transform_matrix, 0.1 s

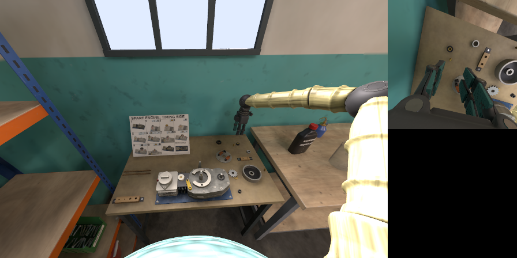R 849 -385 988, 0 1 -100, -100 -3 0, 44. Camera 136 -8 1576, 79 -6 -61, -7 -100 0
matrix: 0.029 -1.000 0.002 0.849 -1.000 -0.029 0.010 -0.385 -0.010 -0.002 -1.000 0.988; gripper: 0.044

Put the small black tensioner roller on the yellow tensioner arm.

matrix: 0.092 -0.996 0.004 0.870 -0.996 -0.092 0.001 -0.413 -0.001 -0.004 -1.000 0.947
